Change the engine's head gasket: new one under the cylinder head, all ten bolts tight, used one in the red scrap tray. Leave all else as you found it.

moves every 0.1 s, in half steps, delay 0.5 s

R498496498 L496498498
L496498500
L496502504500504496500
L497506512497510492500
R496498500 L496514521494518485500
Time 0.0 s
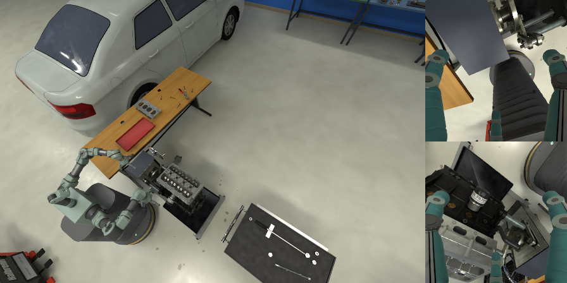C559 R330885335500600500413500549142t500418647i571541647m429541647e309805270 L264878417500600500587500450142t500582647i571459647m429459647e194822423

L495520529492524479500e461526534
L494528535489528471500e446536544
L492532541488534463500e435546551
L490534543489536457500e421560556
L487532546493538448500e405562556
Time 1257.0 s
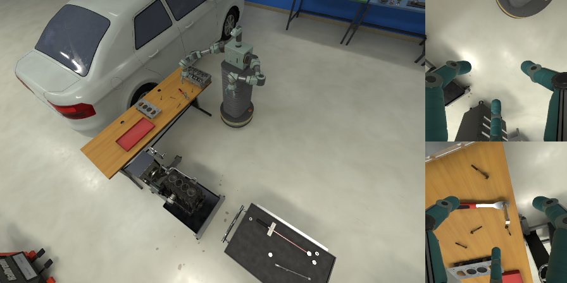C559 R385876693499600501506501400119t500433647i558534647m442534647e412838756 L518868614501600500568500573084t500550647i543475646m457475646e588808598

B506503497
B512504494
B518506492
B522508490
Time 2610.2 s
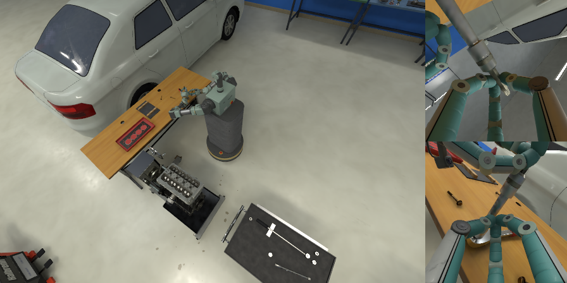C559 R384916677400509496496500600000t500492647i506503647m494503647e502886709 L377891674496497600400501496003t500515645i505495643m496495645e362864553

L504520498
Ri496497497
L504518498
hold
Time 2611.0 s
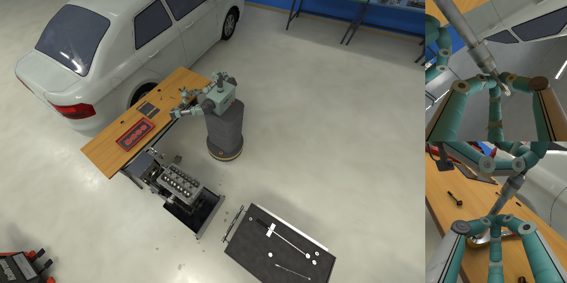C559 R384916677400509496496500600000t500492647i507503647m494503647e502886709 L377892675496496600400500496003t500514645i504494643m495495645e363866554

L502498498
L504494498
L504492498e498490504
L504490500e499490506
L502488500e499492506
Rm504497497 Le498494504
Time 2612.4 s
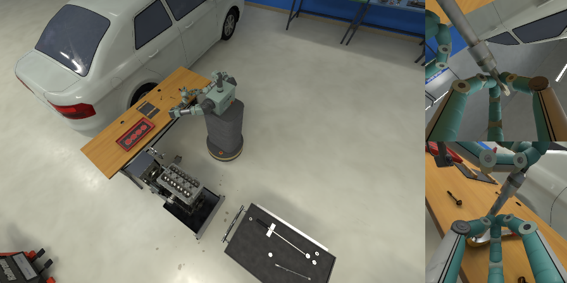C559 R384917677400509496496500600000t500492647i507503647m493503647e502886709 L377891675496498600400502496003t500515645i504495643m495495645e362863554

R536494500
R542494500 L502500498
R534496500
R520496498
R506496499
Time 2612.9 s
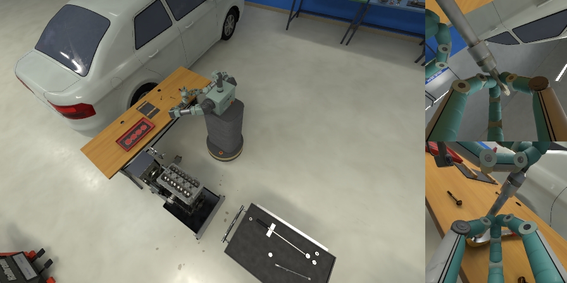C559 R385917677400509496496500600000t500492647i507503647m493503647e502885709 L377891675496498600400501496003t500515645i504495643m495495645e362863554

hold
Rm505496497
hold
hold
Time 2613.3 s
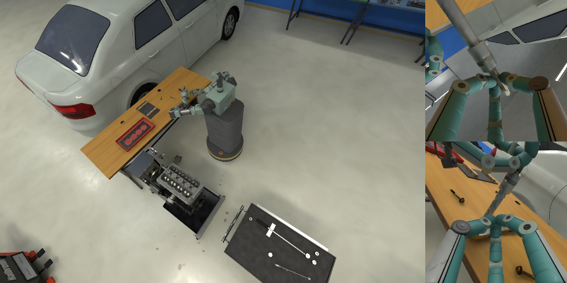C559 R391916677400509496496500600000t500492647i507503647m493503647e508885710 L377892674496498600400501496003t500515645i504495643m495494645e362864553

R528486499t500500499i499499498m501498498 Lt500483491i483512487m519513485
R554472500t500486501i512506501m488506501 Lt500501500i499500500m501500500
R573444502t500474501i527515501m473515501 Lt500502500i501500500m499500500
R569416503t500471500i529517500m470517500 Lt500502500i502499500m498499500
R559390502t500479499m479513499 Lt500503499i502499499m498499499
R550376501 Lt500508500i509496501m490495500
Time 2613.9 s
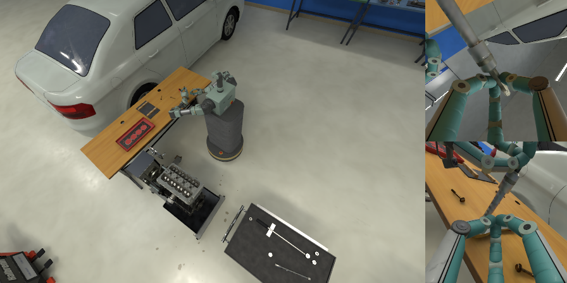C559 R391916678400509496496500600000t500492647i507503647m493503647e509885711 L377892674496498600400501496003t500515645i504495643m495494645e362864553

R548370499m497503500 Lt500518501i518492502m481491501
R546374499t500499500i501501500 L504500496t500524501i525488502m474488501
R534410498 L505498485t500516501i521490502
Ri499500500 L503498476t500506500
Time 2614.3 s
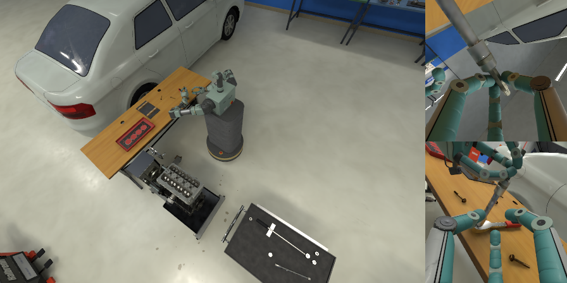C559 R403906678400509496496500600054t500464647i531516647m469516647e519876715 L377892674496498600400501496010t500518646i507493644m493493646e362864553

R504488498t500501500m501500500 L502498466
L502498460
Ri499500500 L505492433
L506482407e499484414
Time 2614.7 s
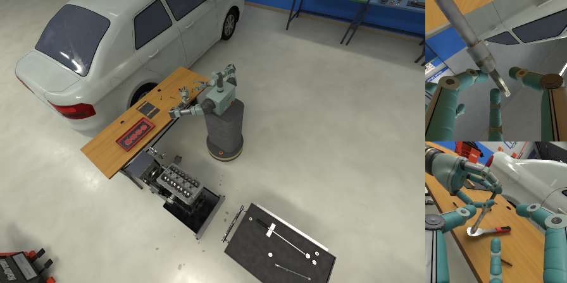C559 R411885678400509496496500600068t500458646i537520646m463521647e527861719 L377892674496498600400501496052t500539647i526484646m472483647e362864553

L507460391e501468397
L505436395e503450395
L506414403e507438397
L507412415
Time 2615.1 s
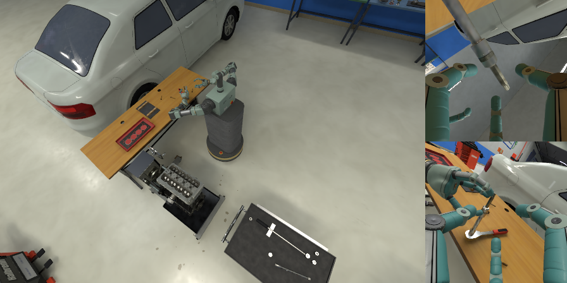C559 R412882679400509496496500600068t500458647i537520646m463521647e527861719 L377892670496498600400501496065t500541647i535480647m465480646e362864549

L506434443
L505464471
hold
hold
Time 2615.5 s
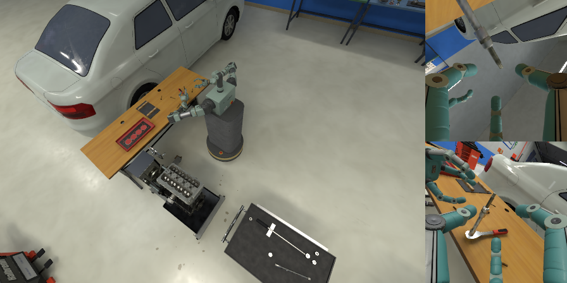C559 R412882678400509496496500600067t500459647i536520646m464521647e527861719 L378887653496498600400501496066t500541646i535480647m465479646e362859533

hold
hold
hold
hold
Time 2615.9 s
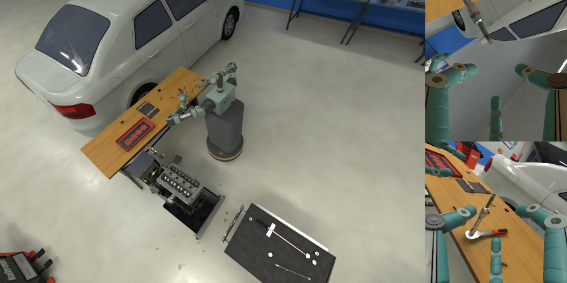C559 R412882678400509496496500600067t500459647i536520646m464521647e527861719 L379875642496498600400501496066t500541646i535480647m465479646e364851520

hold
hold
hold
hold
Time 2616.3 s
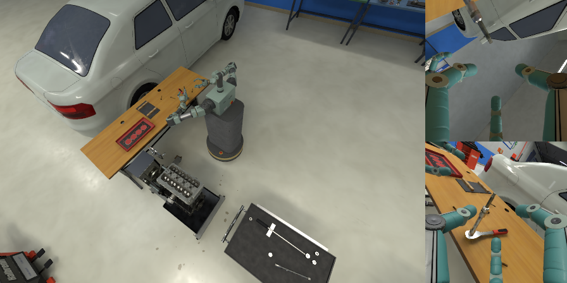C559 R412882678400509496496500600067t500459647i536520646m464521647e527861719 L378875642496498600400501496066t500541646i535480647m465479646e364851519

hold
hold
hold
hold
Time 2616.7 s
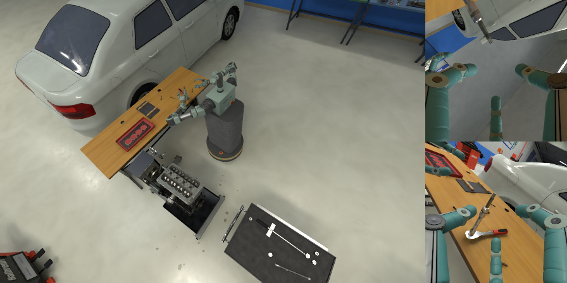C559 R412882678400509496496500600067t500459647i536520646m464521647e527861719 L378875642496498600400501496066t500541646i535480647m465479646e364851519

hold
hold
hold
hold
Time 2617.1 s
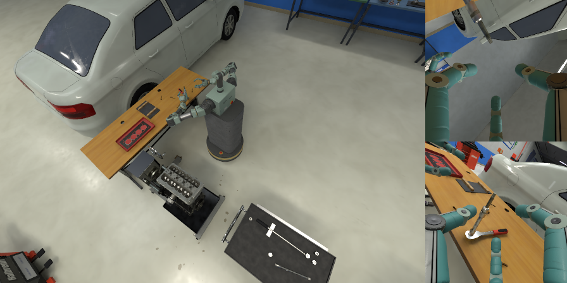C559 R412882678400509496496500600067t500459647i536520646m464521647e527861719 L378875642496498600400501496066t500541646i535480647m465479646e364851519

done
